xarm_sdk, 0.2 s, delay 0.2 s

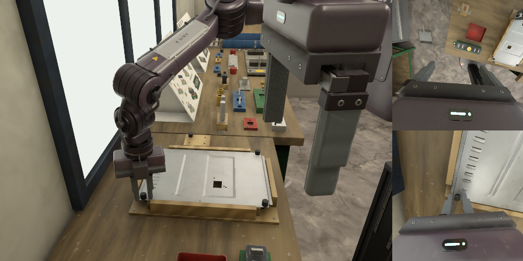R 584 -24 901, 1 0 -100, -99 -15 0, 20. L 389 324 1249, 0 0 -100, 0 -100 0, 110. Base. Camera 494 559 1391, -6 -87 -48, -100 7 -1
right.set_servo_cartesian([583.6, -24.0, 900.6, -179.7, -0.2, -81.5])
right.set_gripper_position(157)
left.set_servo_cartesian([388.9, 324.4, 1248.9, 179.9, 0.1, 0.0])
left.set_gripper_position(850)
base.move(0.0, 0.0, 0.0)

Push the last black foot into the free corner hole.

right.set_servo_cartesian([570.9, -55.4, 938.0, -179.8, -0.1, -81.6])
right.set_gripper_position(242)
left.set_servo_cartesian([389.2, 324.3, 1248.5, 179.9, 0.2, 0.0])
base.move(-0.1, 0.0, 0.0)
